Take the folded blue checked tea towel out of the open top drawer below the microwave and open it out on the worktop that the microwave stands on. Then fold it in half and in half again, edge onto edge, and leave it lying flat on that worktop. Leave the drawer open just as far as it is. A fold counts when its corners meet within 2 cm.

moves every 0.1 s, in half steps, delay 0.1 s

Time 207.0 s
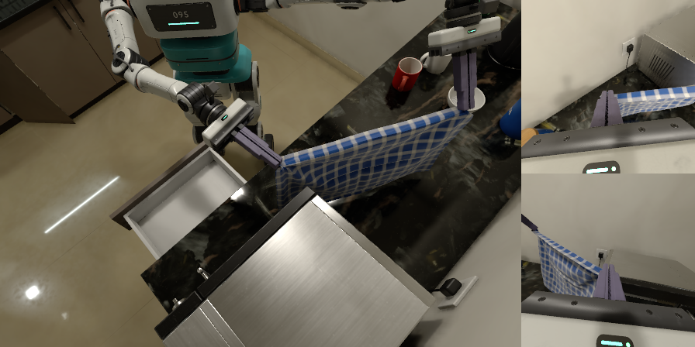C563 R495662337575514436435500424002e389670428 L601657364517572433403500475002e549647460

hold
hold
hold
hold
hold
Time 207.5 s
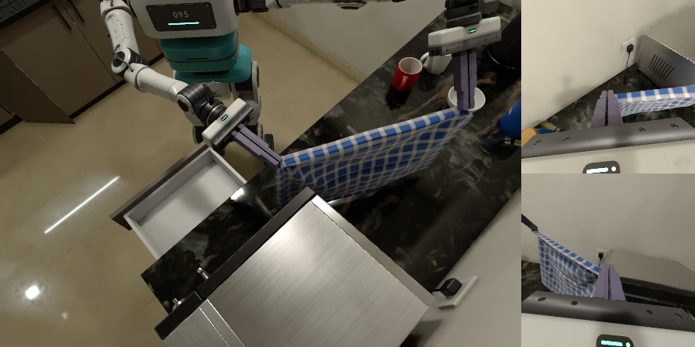C563 R495662337575514436435500424002e389670428 L601657364517572433403500475002e549647460

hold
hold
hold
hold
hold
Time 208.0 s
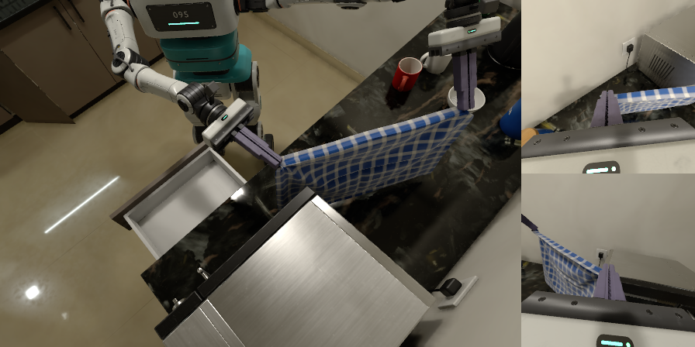C563 R495662337575514436435500424002e389670428 L601657364517572433403500475002e549647460

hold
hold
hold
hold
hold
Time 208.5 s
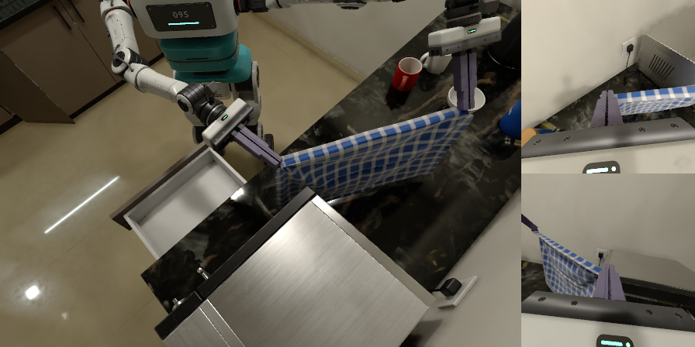C563 R495662337575514436435500424002e389670428 L601657364517572433403500475002e549647460

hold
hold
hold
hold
R490516534502498504500 L492516534506500502500
R483532569504498506500 L483532567512500503500
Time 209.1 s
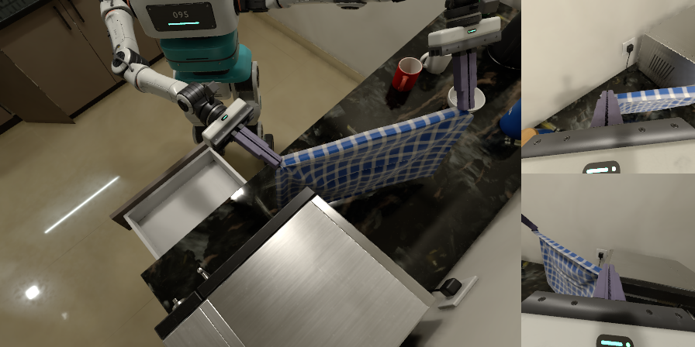C563 R495663338576514436435500424002e385672427 L601658365517572433403500475002e551649462

R478542579504498504500 L480544579514500503500
R481550571506498504500 L481556573514500505500
R483564561508498508500 L483566563514500505500
R485570559508500510500 L485570559516500505500
R487572557508500508500 L485574559516502505500
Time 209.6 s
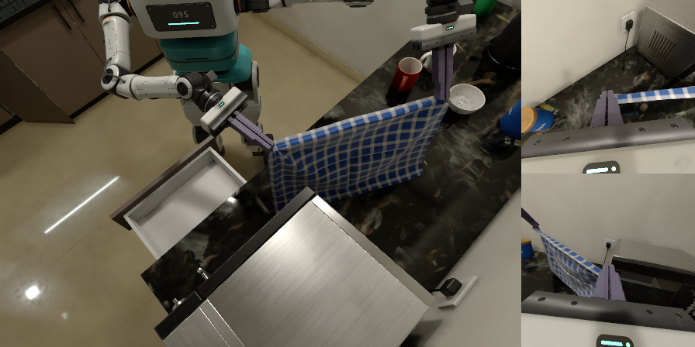C563 R490677357575522438436500423002e372687426 L596672384516580443403501474002e559662480

R488574554506500508500 L485576557514502505500
R486574551506500508500 L488576554512500505500
R486572551508500506500 L488576554512500505500
R486572551508500506500 L486574555514500503500
R488574554506500508500e479536515 L486574555514500503500
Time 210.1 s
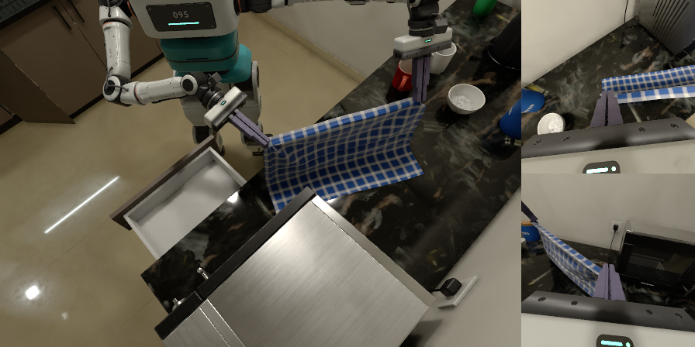C563 R486697372573531439436500423002e366700430 L592692399513587453403500475002e561670495

R488574552506500508500 L488576554512500505500
R488568548506500508500 L488572550510500504500e496522544
R493540530 L493542532508500502500
R498512510 L498512510
hold
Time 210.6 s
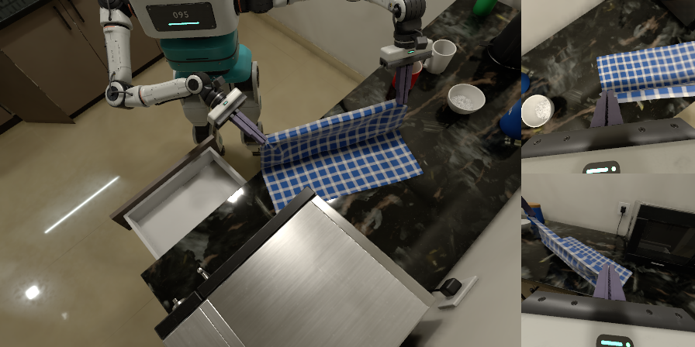C563 R483712383571537441436500423002e363707433 L589708410511591460403500474002e561673504

hold
hold
hold
hold
hold
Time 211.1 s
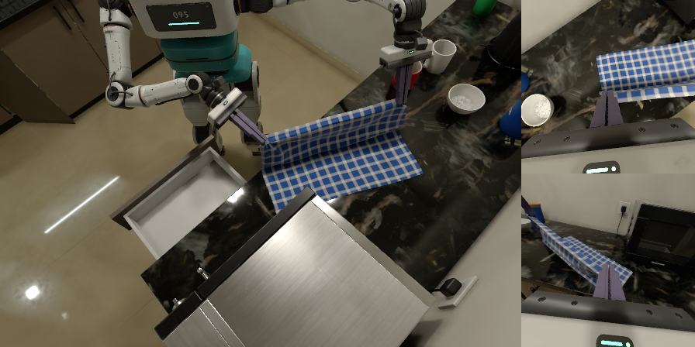C563 R483712383571537441436500423002e363707433 L589708410511591461403500474002e561673504

hold
R500500494 L502502496
R505504470502500502500 L509506470502500500500
R512508446504500504500 L515510443504500500500
R517512435504500504500 L517518429506500500500
R517516437504500504500 L519524431504500500500
R513524441502502504500 L517530435502500500500
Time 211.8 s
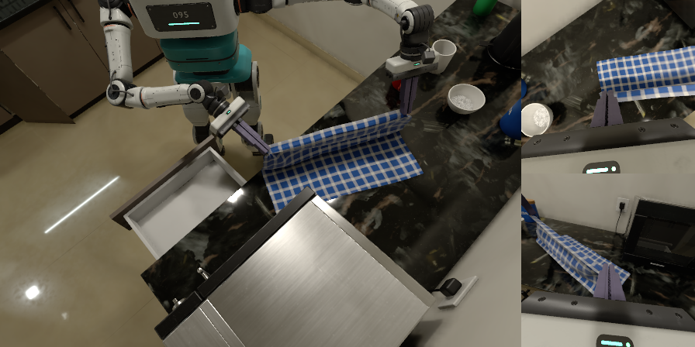C563 R487715372571541442436500423002e369702431 L592711398509593464403500475002e561668488

R512530444502502504500 L517536439504500498500
R512536450504502504500 L514540445504500500500
R510540454504504504500 L514544451504500500500
R510538462504504506500 L512544460504500500500
R507538468506504508500 L510544466506500500500
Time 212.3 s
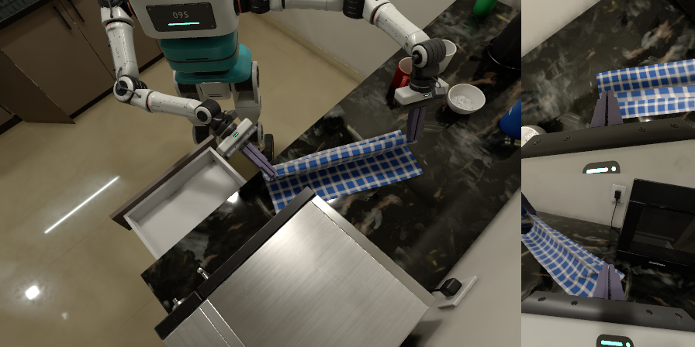C563 R490724358568545442435500424002e378698430 L596722382508594468403500475002e557666469

R507540472508504508500 L509546470508500500500
R507540474508504508500 L509544472508500500500
R503524484 L505526484
L502506496
hold
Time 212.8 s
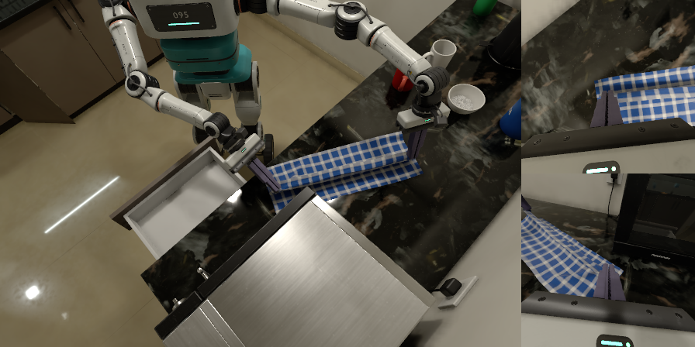C563 R492733352563553443433500426002e386696432 L598732376507596474403500475002e550668455

hold
hold
hold
R500500500500500502518 L500500500500500500516
R500502496 L502504496
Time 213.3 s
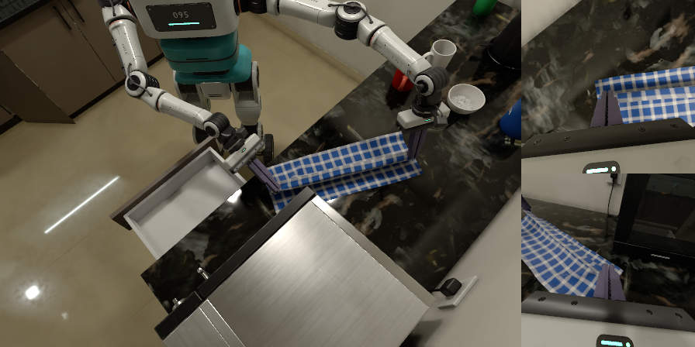C563 R492732352563552443433500426002e386695432 L598732376507596473403500475002e550668455

R500504494e506490498 L502506494
R502504496e502484496 L502504496
Re500482494
R502498500500500500514e498482494 L500500500500500500512
R500500498e498484496 L500500498
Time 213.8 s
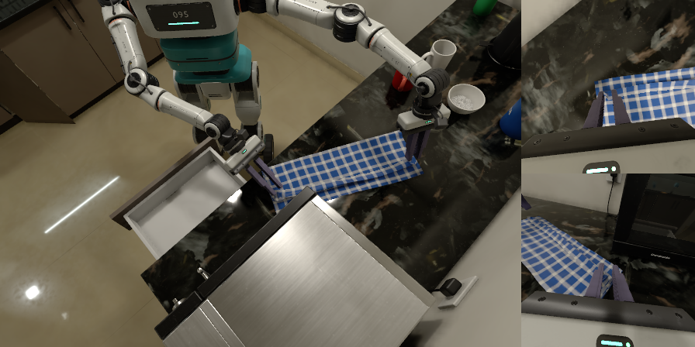C563 R492733351563553443433499426030e387692430 L598733375507596473403500475028e549668453

R500502496 L500502496
R500500498 L500502496
R502498498
R500494498 L500494498
R500490502 L500490498498500500500
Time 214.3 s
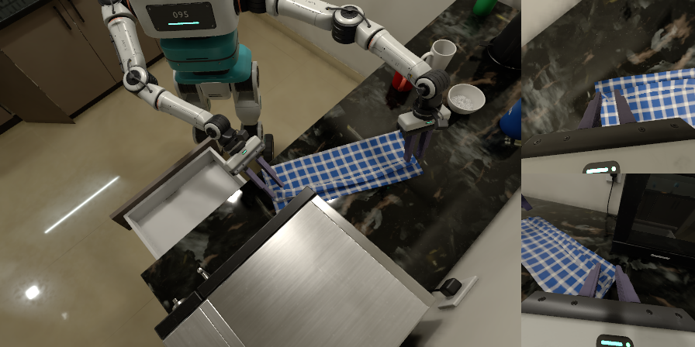C563 R492733350563553443433499426034e387690430 L598733374507596473403500475030e548668452

R494474506 L496472500494500500500
R485452511 L492450506490500498500
R463446514502502500500 L478440507490500498500
R435458515506502504500 L460446506492500498500
R413470514508502506500 L446456504
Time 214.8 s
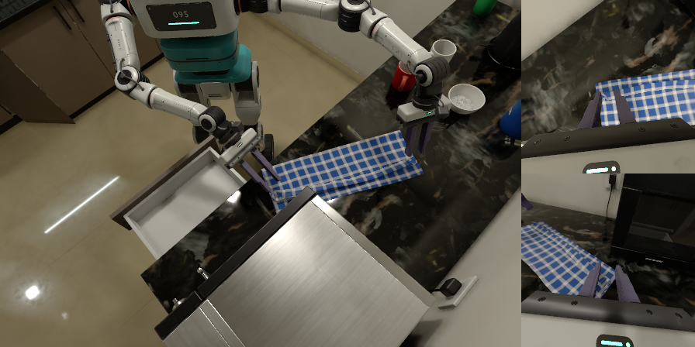C563 R488724353562553443432500426034e380687427 L596723375509594468403500475030e554665462

R403478516508502508500 L440462505498500500500e512488539
R399482516508502508500 L438464505496502500500
R397484517508502508500 L440468505
R397488517510502508500 L446474504
R397494517510502508500 L452478502500500502496
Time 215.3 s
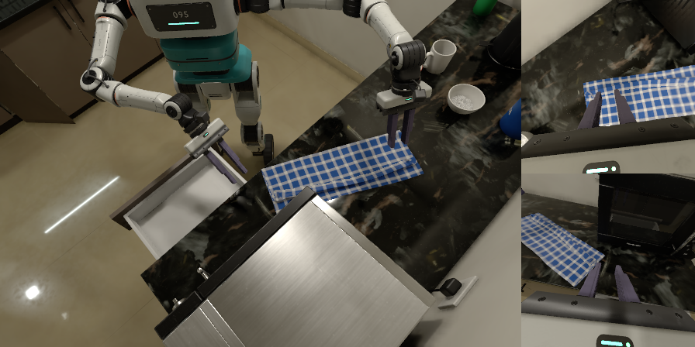C563 R459717357556562445430499428034e351683426 L579712376510593464403501475030e558664473

R395498519510502508500 L456482502
R395500521512502511500 L460486502500500500493
R395502523514502511500 L464490500
R395506523512502511500 L466492500500500500497
R395508523512502511500 L468494501
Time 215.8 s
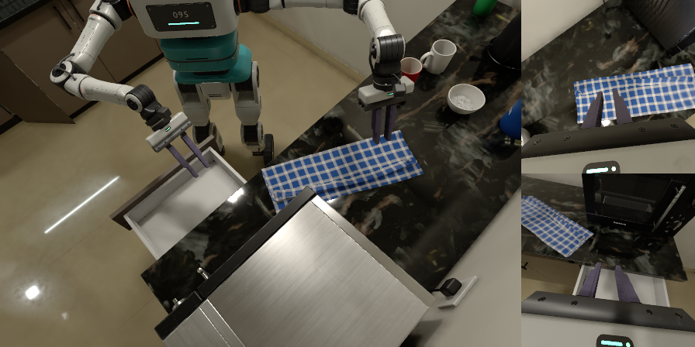C563 R430716363549571450429500430034e329679432 L567708377510593464403501475020e558663474

R395506523512502511500 L468494501500500502497
R397506523512502511500 L468494499
R397508523512502511500 L468494499500500500497
R395508523512502511500 L470494501
R397506523512502511500 L470494501
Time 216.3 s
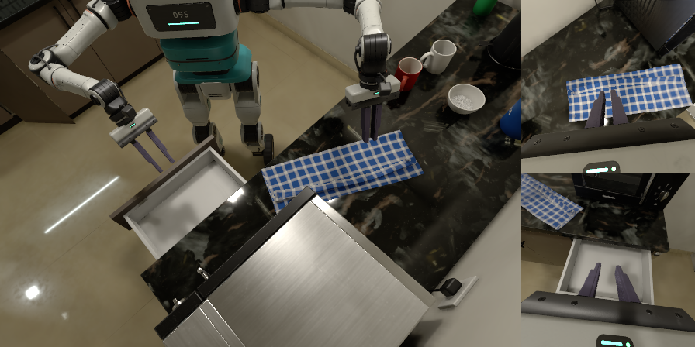C563 R401718370541580456427500431034e312677444 L558706377510593464403500475014e558663473

R425502519508502508500 L478496501
R468502509 L490498500
hold
hold
hold
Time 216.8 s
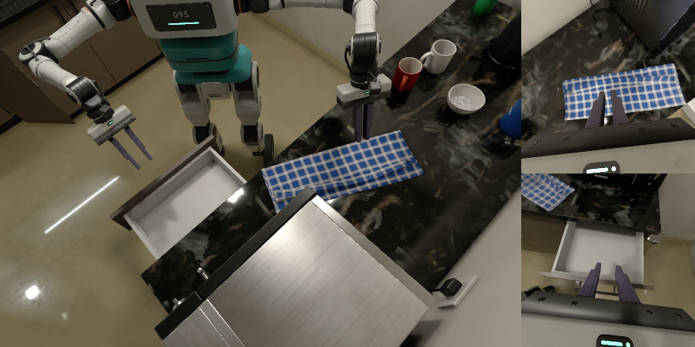C563 R388718373537584460427500432034e307676448 L554705377510593464403500475014e558663473

hold
L540526508502500500500
L579552516506500502500
L595560520506500502500
L591558518506502502500
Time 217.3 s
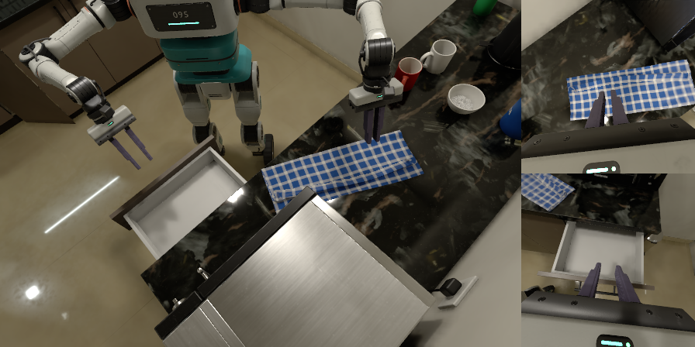C563 R388718373537584460426499432034e307676448 L568714380509594467403500475014e559665475

L587558518506500500500
L583562518504500500500
L575562515
L567562513
L561562513
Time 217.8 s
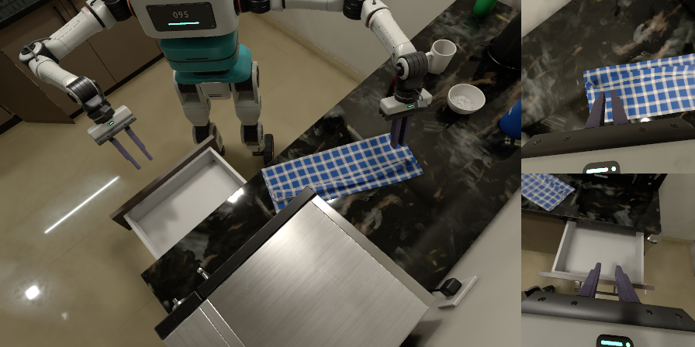C563 R388718373537584460426499432034e307676448 L590731384507595470403499476014e558668474

L556558510
Re500502500 L534534506e497500488
Re500496500 L510510500
hold
hold
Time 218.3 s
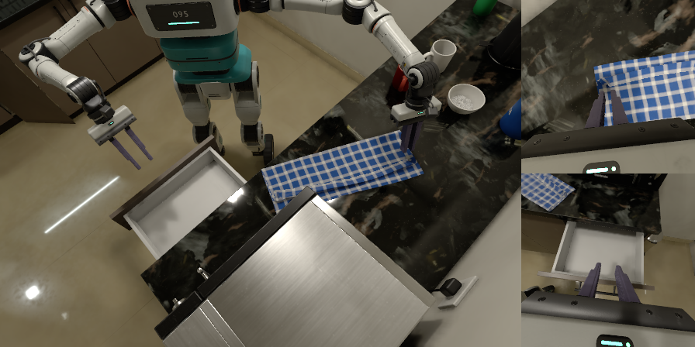C563 R388718373537584460427500432034e307676448 L598739385507595470403500476014e558669472

hold
hold
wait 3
L502504492500486500508
L507508484500472500517
L509510480500468500500
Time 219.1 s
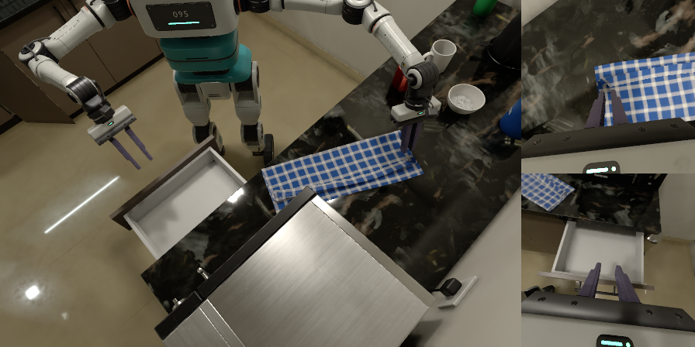C563 R388718373537584460426499432034e307676448 L598740384510595470405500468014e557669470

L509510482500470500517
L507512482500474500500
L507514482500480500500
L507516484
L505518488500498498500
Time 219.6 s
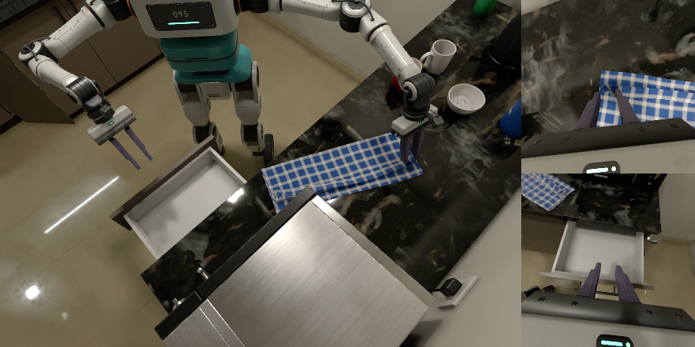C563 R388718373537584460426499432034e307676448 L600743379516595474415500447036e554670462

L502516494
L500510498500500500500
hold
hold
L500502500500502500490
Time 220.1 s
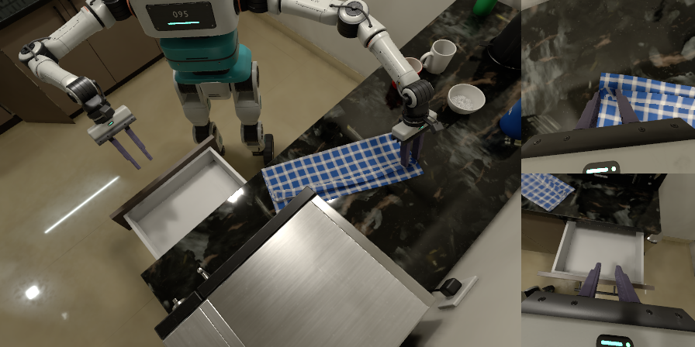C563 R388718373537584460426500432034e307676448 L601746378517595474416500446036e553671461

L500502500500504498490
L500500500500500500490
hold
L500502500500498500500
L500502500500498500490
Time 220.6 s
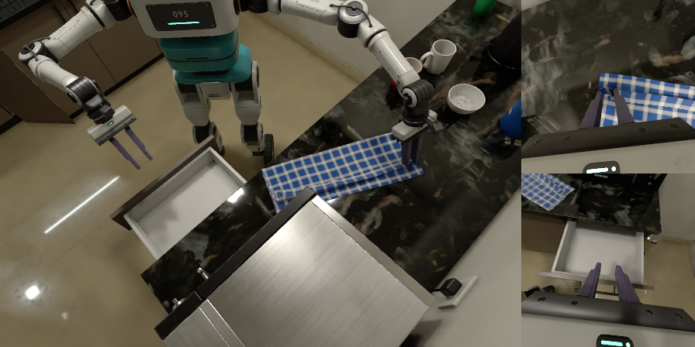C563 R388718373537584460426500432034e307676448 L601746378517595474415500447026e553671461

L502500500500500500490
L502502500500500500492
L500502500500500500492
L500500500500500500492
L500500500500500500495
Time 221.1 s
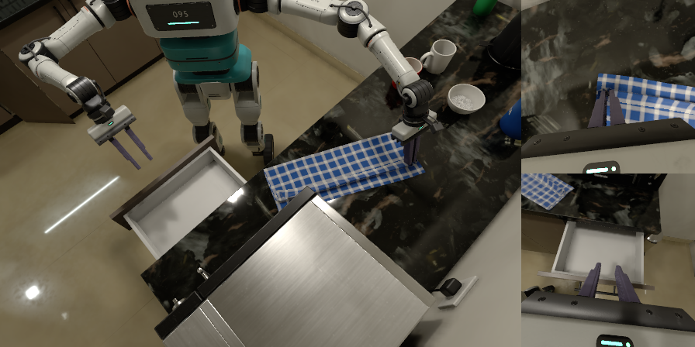C563 R388718373537584460426500432034e307676448 L601746378517595474416500446007e553671461

hold
hold
L504490498
L506478492498500498500
L509472486494500496500
L515470481492500496500
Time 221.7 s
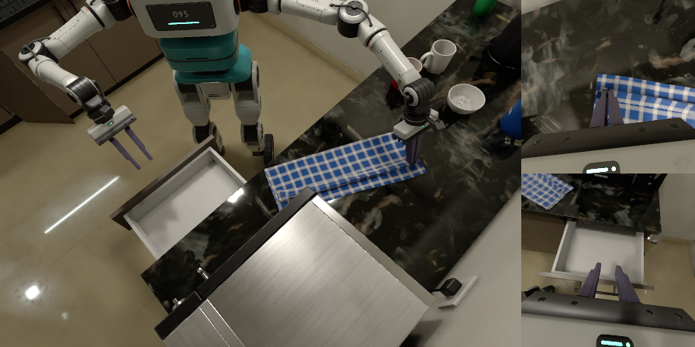C563 R388718373537584460426500432034e307676448 L602743377517595472416500446003e553670461

L519472477490500494500
L519476473490500494500
L513486483492500496500
hold
L502500500
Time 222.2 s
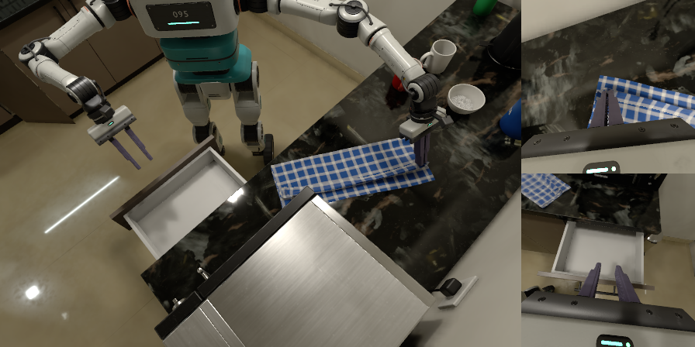C563 R388718373537584460426500432034e307676448 L606737372522591466416500446003e552669460

hold
hold
L498500500
hold
hold
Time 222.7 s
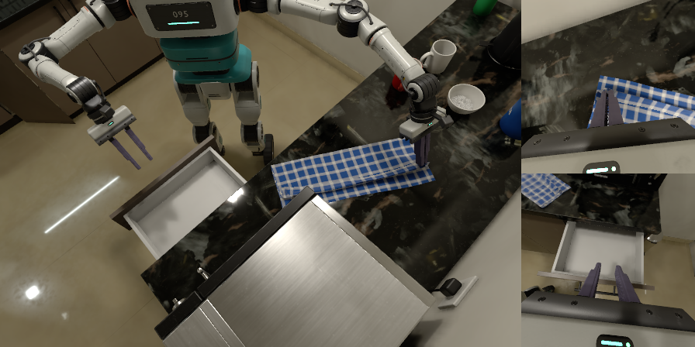C563 R388718373537584460426500432034e307676448 L606737372522591465416500446003e552669460

hold
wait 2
L493496522512500507500
L484494543521500513500
L480500549523500515500
L480510547521500513500
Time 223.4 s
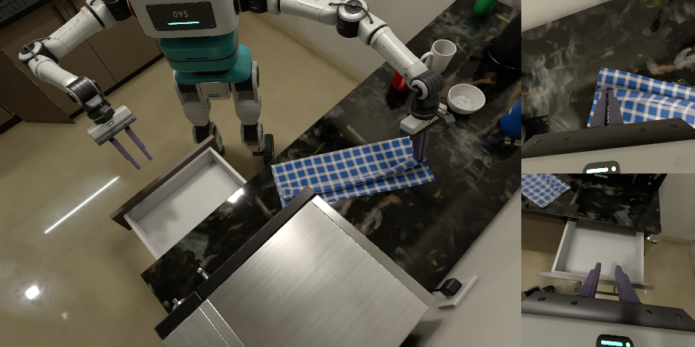C563 R388718373537584460426500432034e307676448 L604736378516595475416500446003e552668458

L487508527514500509500
hold
L500500502
hold
hold
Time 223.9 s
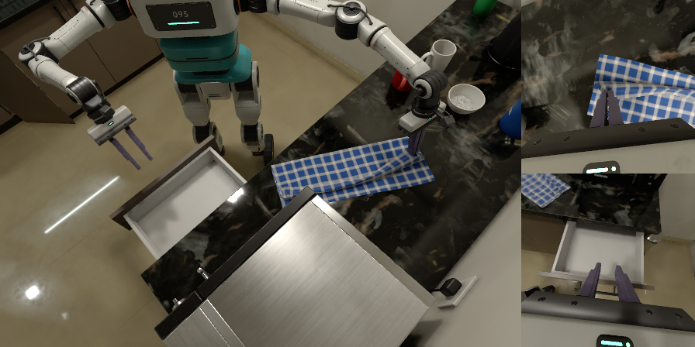C563 R388718373537584460426500432034e307676448 L601737383511598483416500446003e550668456

hold
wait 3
L509492480494500496500
L516486463490500494510
L518488457486500491500
L518494461482500489515
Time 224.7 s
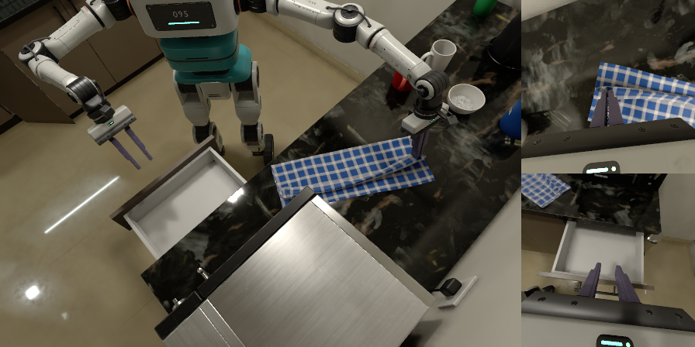C563 R388719373537584460426500432034e307676448 L604735377515596476416500446003e548668452

L513498477488500491500
L506498492
hold
L500498500500500500514
hold
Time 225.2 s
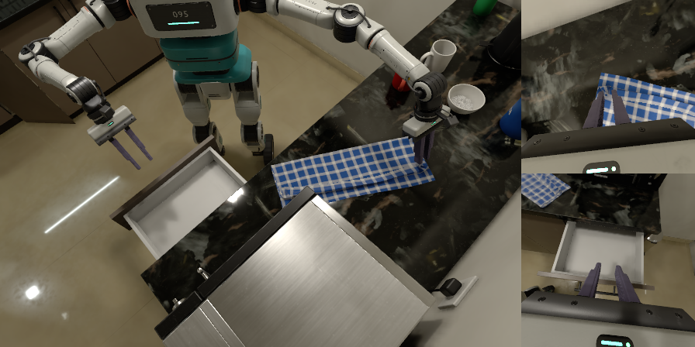C563 R388718373537584460426500432034e307676448 L606735374518594471416500446032e549668454

L500496502
L500492504
L497488512504500502500
L489486526508500504500
L482488535510500506500
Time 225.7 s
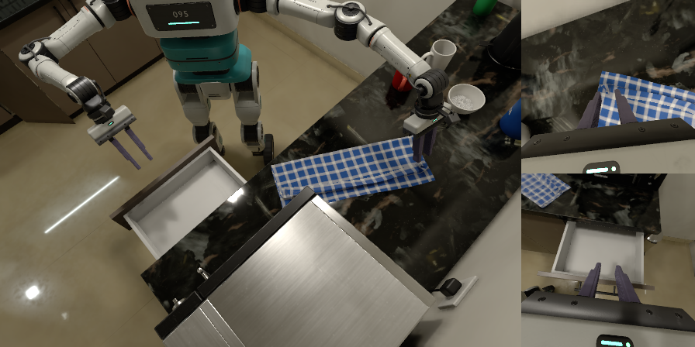C563 R388719373537584460426500432034e307676448 L605732376517595474416500446032e550667456

L489494528
L498498510
hold
hold
L474510507504516502495
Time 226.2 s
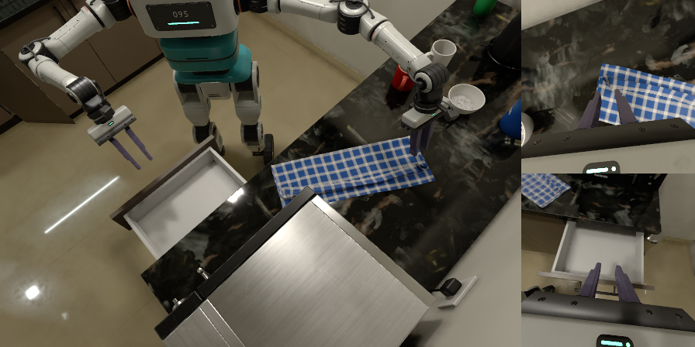C563 R388718373537584460426500432034e307676448 L603731380515596476416500446032e552666459

L449518516508532502490
L441522519510536502500
L441522519510536504494
L441522519510536504500
L443522519510536504497
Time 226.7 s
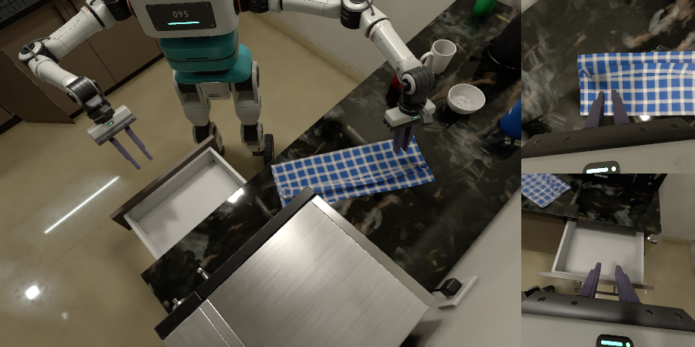C563 R388718373537584460426500432034e307676448 L590736384507598481404501473017e555667466

L451526516510532504500
Re500502500 L463532512508526502500e500498502
L478536507504514502500
L490532504
L489522512500496500500
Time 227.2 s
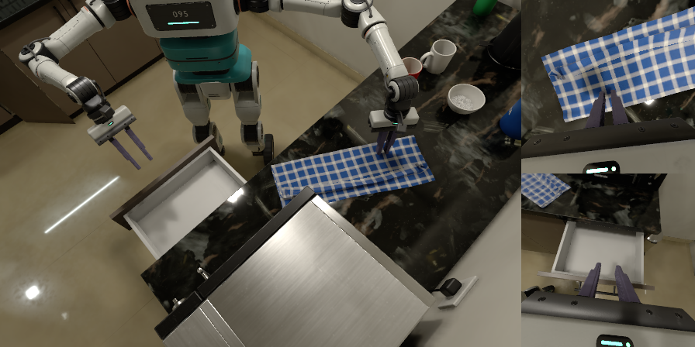C563 R388718373537584460426500432034e307676448 L579746388501599486400500496014e556668468

L485510521500490500500
L476504535500484500500
L470504549500478500500
L468504555500476502500
L470504555500476502500
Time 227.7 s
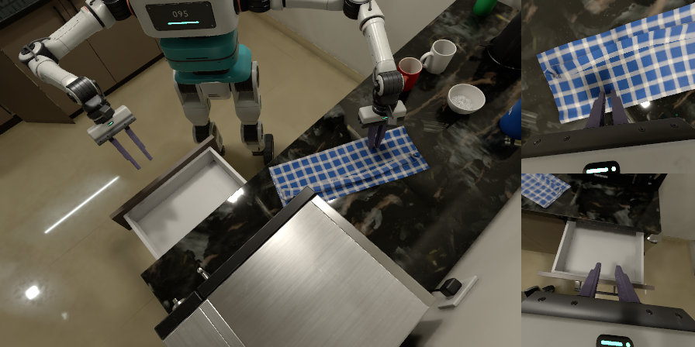C563 R388718373537584460427500432034e307676448 L572747398503599486402500480014e560669481

L471504557502476500500
L471504559502478500500
L473504559502478502500
L475504561502478502500e500510554
L477504561502478502500e498514556
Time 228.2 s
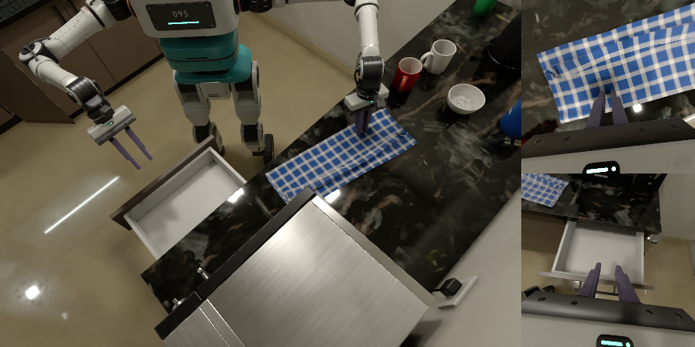C563 R388718373537584460427500432034e307676448 L565747412506599486408500461014e561670494

L479500557502478500500
L486484537502486500500
L495466518
L506460504502510502500
L514468501502522502500
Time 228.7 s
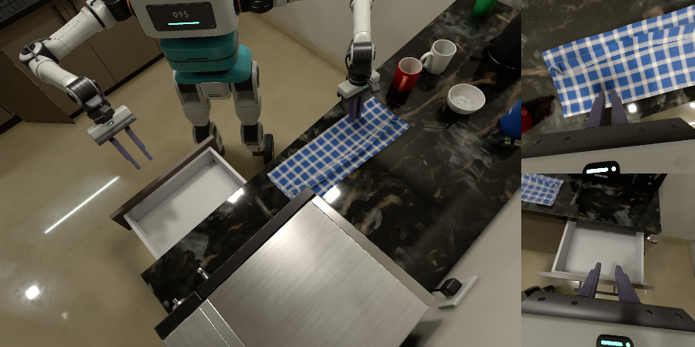C563 R388718373537584460426500432034e307676448 L562741422507599488412500453014e561672505

L518476499502530500500
L520482499504536500500
L520484501504538500500
L522486501504538500500
L522486501504538500500
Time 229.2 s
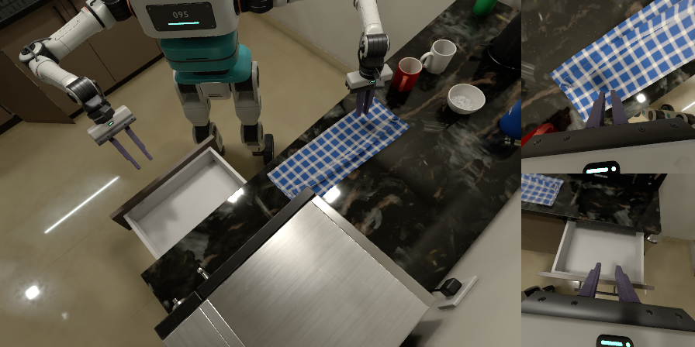C563 R388718373537584460426500432034e307676448 L567736422503599489402501481014e561672505

L522484501504538500500
L524484501502536500500
L524486501502536500500
L522486501504538498500
L520486501504536498500
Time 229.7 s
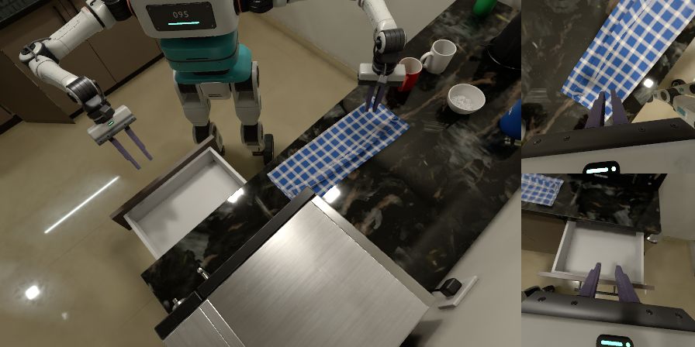C563 R388718373537584460426499432034e307676448 L573732423499600492401500517014e561671502

L512490501502522500500
L504498500
hold
hold
L530526509502510492500e498506502
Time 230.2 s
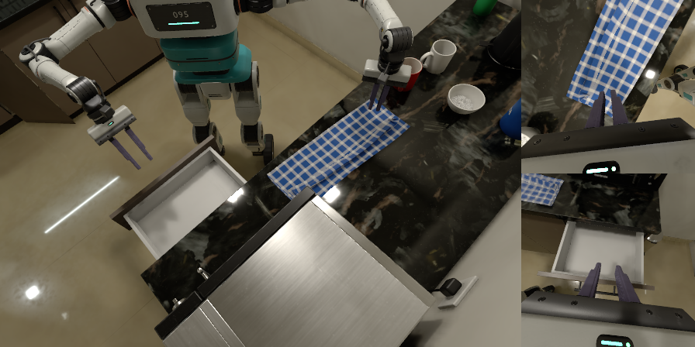C563 R388718373537584460426500432034e307676448 L575730422498600494405500530014e561670500

Re500494500 L559552517505522486500e500508504
L563560517505522488500
L552554512502518490500
L528544507500512492500
L508532502500504496510
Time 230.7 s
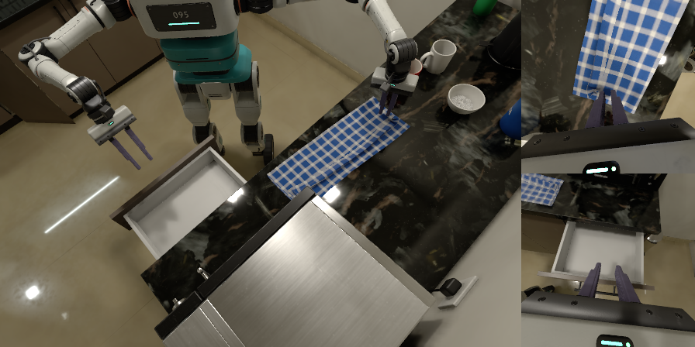C563 R388718373537584460426499432034e307675448 L588743426506600496411507546014e561671500

L502518500
L502510500500500500520
L504504498500500502500
L506504496502500504510
L510502494500498498500
